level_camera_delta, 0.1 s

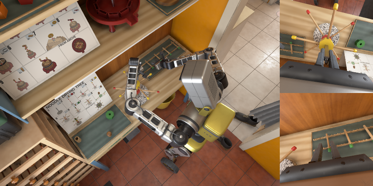R 93 1345 946, -50 64 58, 75 0 66, 26. L -55 1211 703, 0 100 0, -78 0 -63, 14. Base. Camera 1471, -2 90 44, 100 2 0

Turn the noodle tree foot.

R501499499500500500500 L501498498500499500486 B500500500
